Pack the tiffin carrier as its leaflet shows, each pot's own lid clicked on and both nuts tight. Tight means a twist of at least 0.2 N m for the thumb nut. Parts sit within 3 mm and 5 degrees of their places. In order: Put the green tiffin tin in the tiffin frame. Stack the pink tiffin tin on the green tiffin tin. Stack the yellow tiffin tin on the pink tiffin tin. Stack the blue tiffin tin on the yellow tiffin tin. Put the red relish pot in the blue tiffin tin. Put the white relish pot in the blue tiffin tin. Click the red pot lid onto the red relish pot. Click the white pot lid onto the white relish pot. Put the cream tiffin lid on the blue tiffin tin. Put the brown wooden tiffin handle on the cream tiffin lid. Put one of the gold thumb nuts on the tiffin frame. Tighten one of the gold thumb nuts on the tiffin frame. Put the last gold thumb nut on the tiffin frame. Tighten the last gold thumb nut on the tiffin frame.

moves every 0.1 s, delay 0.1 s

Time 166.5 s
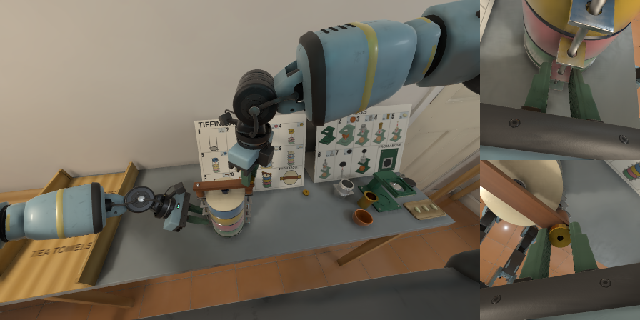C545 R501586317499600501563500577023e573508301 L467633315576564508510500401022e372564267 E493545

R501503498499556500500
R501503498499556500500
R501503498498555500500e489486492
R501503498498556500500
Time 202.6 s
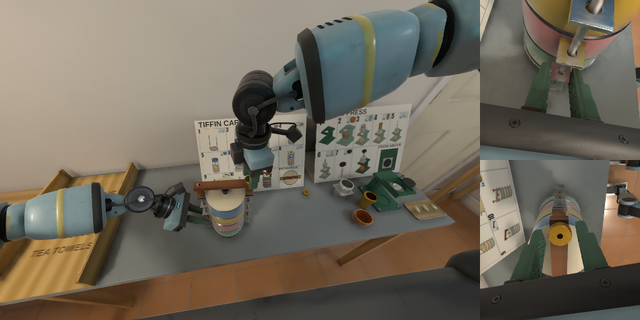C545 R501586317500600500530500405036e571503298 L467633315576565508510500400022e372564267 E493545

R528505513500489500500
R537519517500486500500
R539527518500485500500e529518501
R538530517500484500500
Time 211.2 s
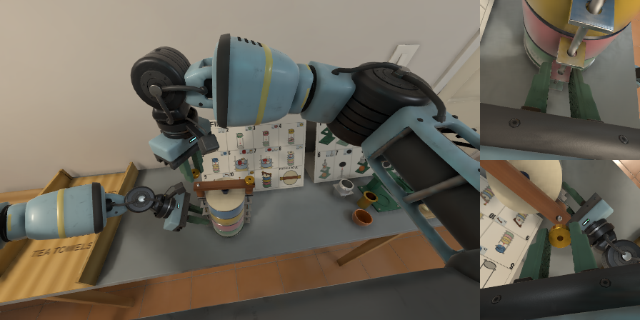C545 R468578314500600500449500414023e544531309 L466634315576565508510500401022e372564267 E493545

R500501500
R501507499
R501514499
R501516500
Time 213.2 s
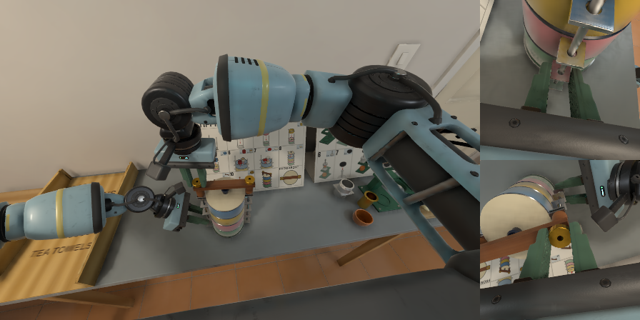C545 R468586314500600500401500513023e545532310 L467633315576565508510500401022e372564267 E493545

R501501500500555500500
R501501500500555500500
R501501500499554500500e500491498
R501501500500555500500
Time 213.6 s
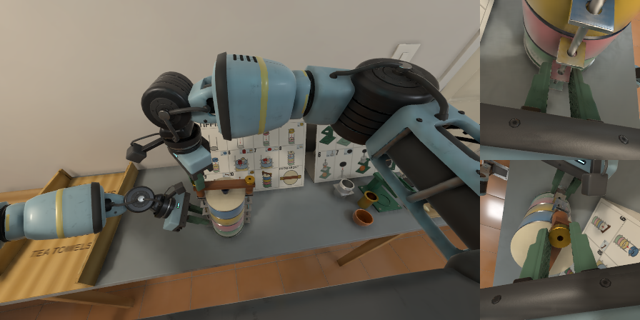C545 R468586314500600500434500575023e545530309 L467633315576565508510500401022e372564267 E493545

R501501500500555500500
R502501500499555500500
R501501500499555500500
R501501499499555500500
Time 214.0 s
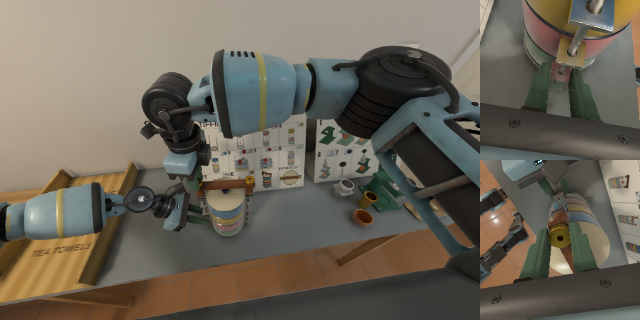C545 R468586314500600500520500598023e545526308 L467633315576565508510500401022e372564267 E493545

R501501499499555500500
R501501499499555500500e498489497
R501501499499554500500
R501501499499554500500
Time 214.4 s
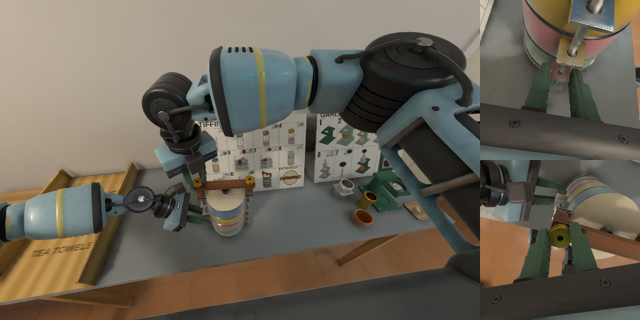C545 R468586314500600501581500559023e544522307 L467633315576565508510500401022e372564267 E493545

R501501499499555500500
R500501499499555500500
R500501499499555500500e496487494
R500501499499555500500
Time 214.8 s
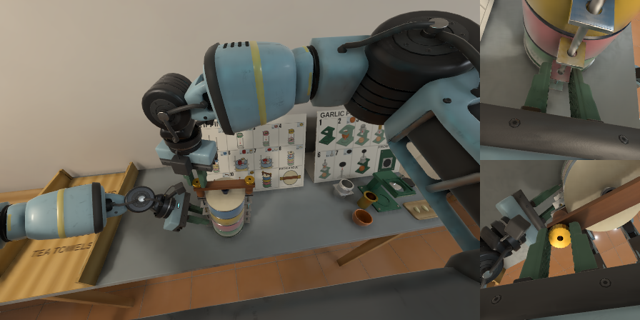C545 R468587314500600501596500471023e543518306 L466634315576565508510500401022e372564267 E493545

R500501499499555500500
R500501499499551500500
R499501499499532500500
R499501499500511500500
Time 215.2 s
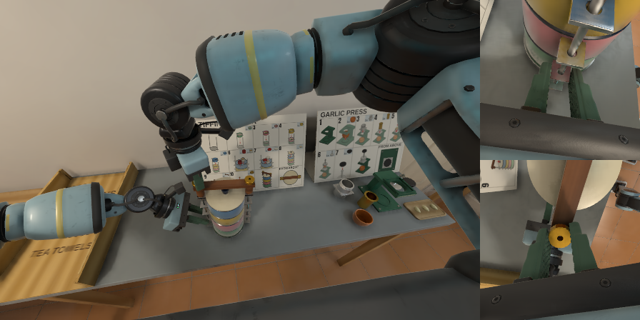C545 R468586314500600500545500411023e542512303 L466633315576565508510500401022e372564267 E493545

hold
hold
R499501500499500500511
hold
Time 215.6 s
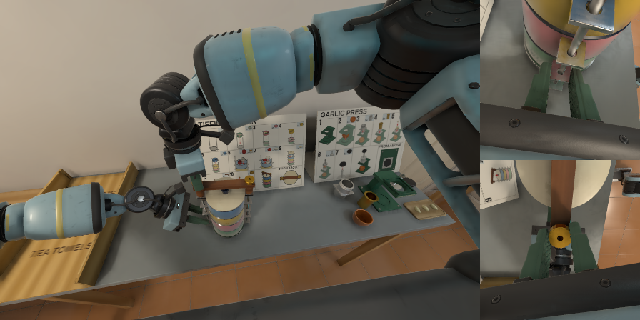C545 R468586314500600500536500407023e541511302 L466633314576565508510500401022e372564266 E493545

hold
R500500500
R500500500500496501500
R500500500500477501500
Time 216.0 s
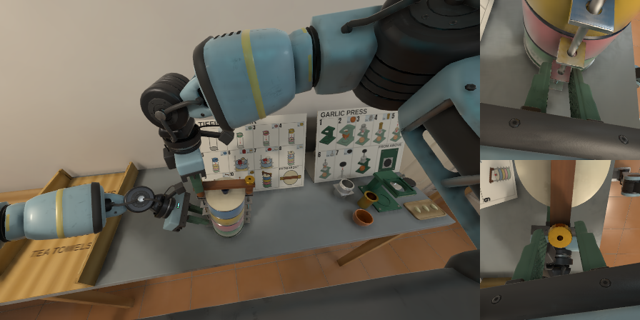C545 R468587314501600500536499407034e541512302 L467633315576565508510500401022e372564267 E493545

R500500500501456500500
R500500500501447500500
R500500500500445500500
R500500500500445500500
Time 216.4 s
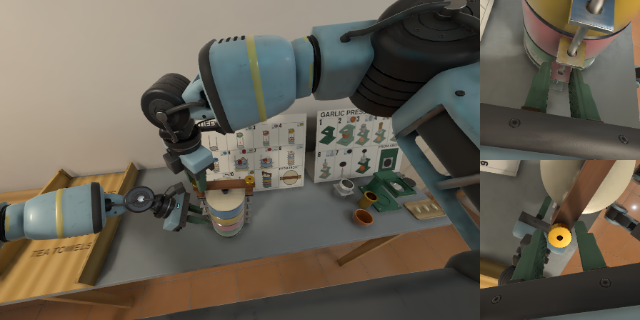C545 R468587314500600500579500439034e543516304 L467633315576565508510500401022e372564266 E493545

R500500500501445500500e502509504
R500500500501445500500
R500500500500445500500
R500501500500445500500
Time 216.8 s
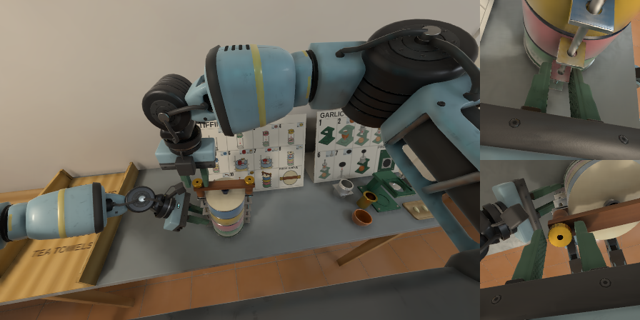C545 R468587314500600500600500506034e544521307 L466634315576565508510500401022e372565267 E493545

R500500501500445500500
R500500500500445500500
R500500500500446500500e501507502
R500500500501446500500
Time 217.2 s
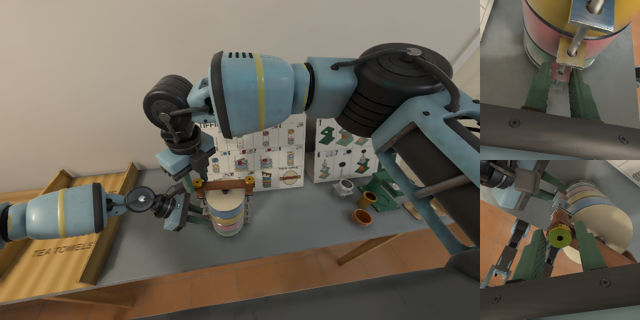C545 R468587314500600500554500584034e544526308 L466634315576565508510500401022e372565267 E493545

R500500500501445500500
R500500500500445500500
R500500500500446500500
R500500500500445500500
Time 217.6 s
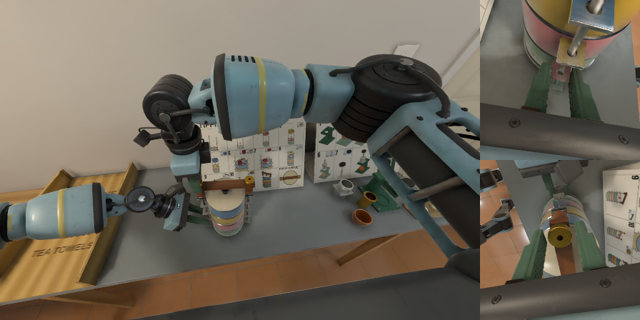C545 R468587314500600500475500597034e545529309 L466634315576565508510500400022e372565267 E493545

R500500500500444500500e501504501
R500500500500445500500
R500500500500445500500
R500500500500446500500
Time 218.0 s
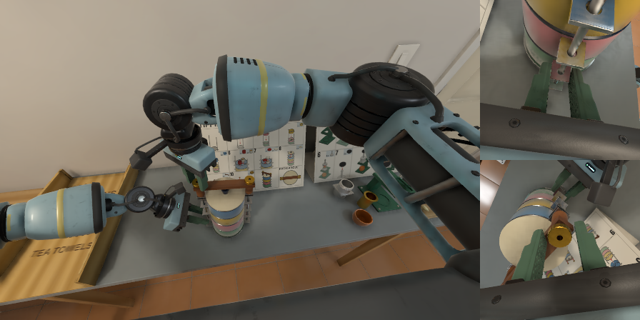C545 R468587314500600500412500547034e545532310 L466633315576565508510500400022e372564267 E493545

R500500500500445500500
R500500500501445500500
R500500500501445500500
R500500500500445500500e500501500
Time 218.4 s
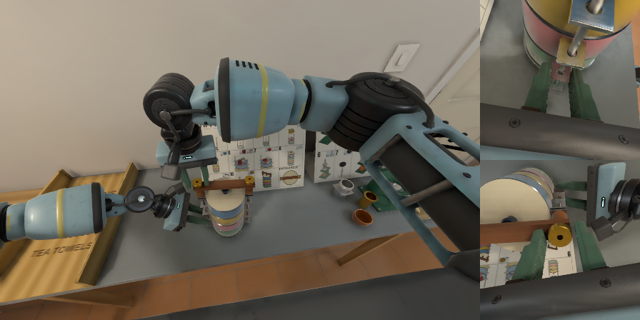C545 R468587314500600500406500467034e545535310 L466633315576565508510500400022e372564267 E493545

R500500500500449500500
R500500500500469500500
R500501500500488500500
hold
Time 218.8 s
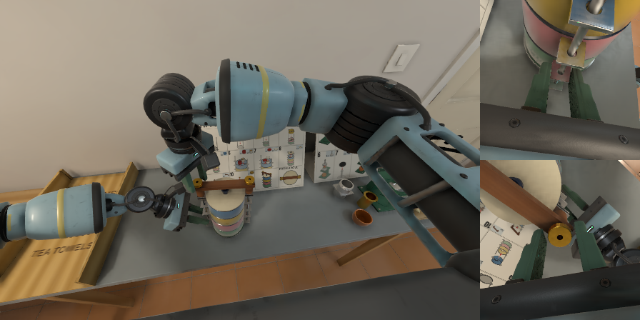C545 R468587314500600500447500415034e545536310 L466634315576565508510500400022e372564267 E493545

hold
R500500500500501500466
hold
hold
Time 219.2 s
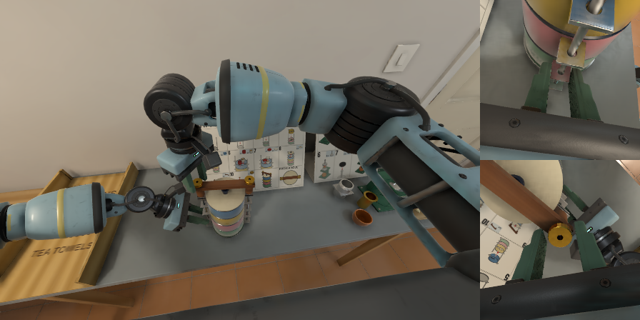C545 R468587314500600500449500414027e545536310 L466634315576565508510500400022e372564267 E493545

hold
R500500500500504500500
R500500500500523500500
R500500500500543500500
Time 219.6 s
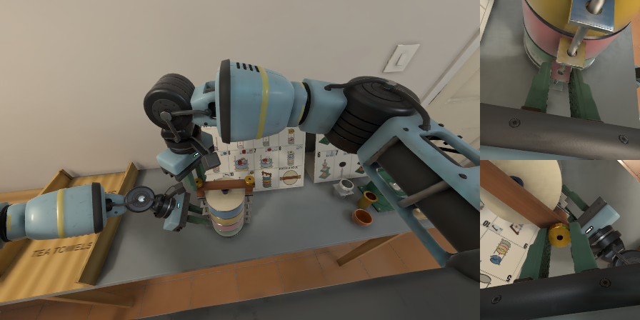C545 R468587314500600500447500415023e545536310 L466634315576565508510500401022e372564267 E493545

R500500500500552500500
R500500500500555500500
R500500500499556500500
R500500500499555500500e500492499
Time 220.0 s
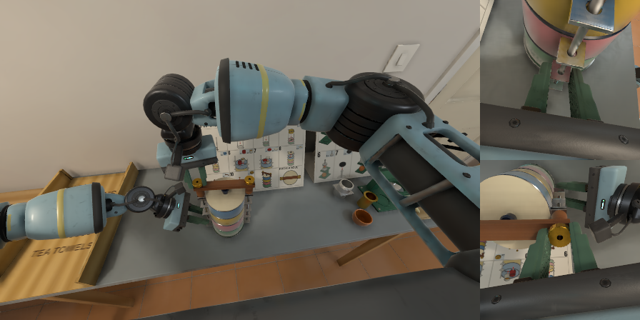C545 R468587314500600500404500471023e545535310 L466634315576565508510500401022e372564267 E493545

R500500500499555500500
R500500500500555500500
R500500500500555500500
R500500500499555500500
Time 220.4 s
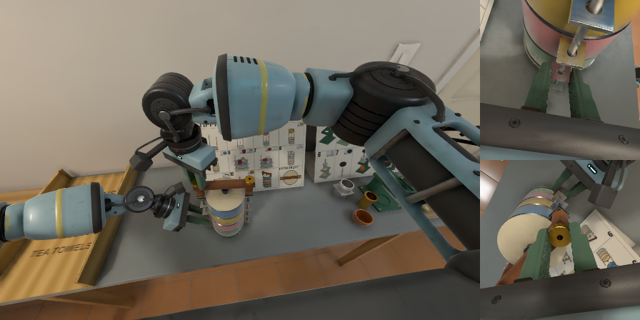C545 R468587314500600500420500560023e545531309 L466633314576565508510500401022e372564266 E493545

R500500500499554500500
R500500500500555500500
R500500500500555500500e499489497
R500500500500556500500
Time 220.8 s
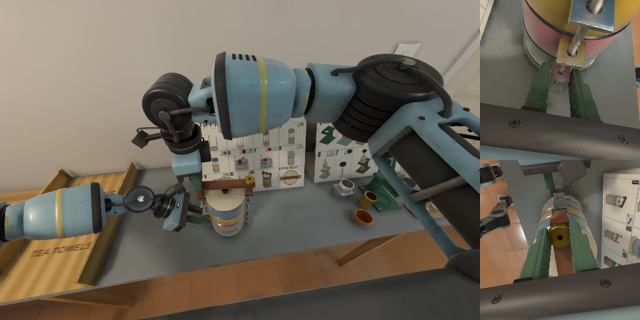C545 R468587314500600500479500598023e545529309 L466633315576564508510500400022e372564266 E493545

R500500500500555500500
R500500500499554500500
R500500500499555500500
R500500500500555500500
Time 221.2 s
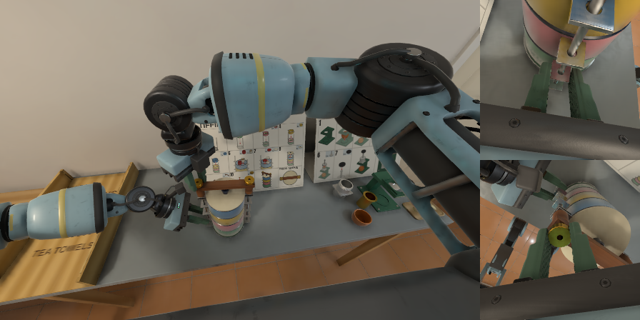C545 R468588315500600500558500581023e544526308 L466634315576565508510500400022e372565267 E493545

R500500500500555500500e499489497
R500500500500555500500
R500500500500555500500
R500500500499555500500
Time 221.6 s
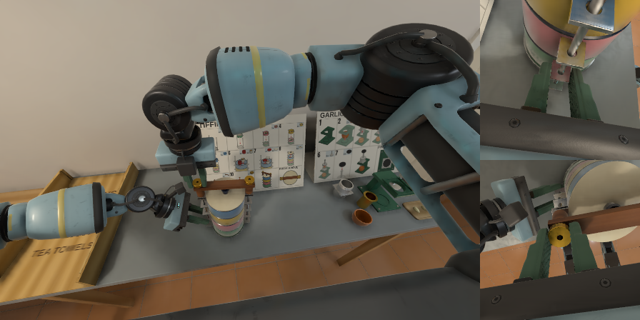C545 R468587314500600500599500512023e544521307 L466634315576565508510500400022e372565267 E493545

R500500500500555500500e498486494
R500500500500555500500
R500500500500555500500
R500500500500551500500
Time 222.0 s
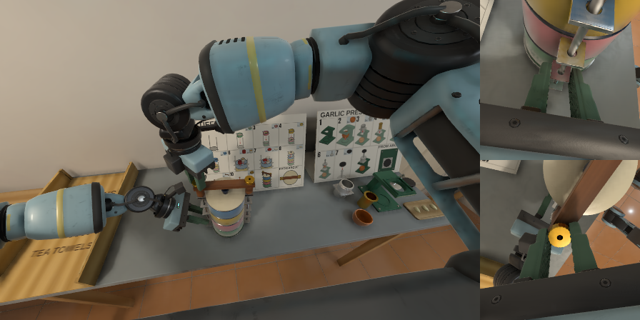C545 R468587314500600500576500435023e542516304 L466633315576565508510500400022e372564267 E493545

R500500500500533500500
hold
hold
hold
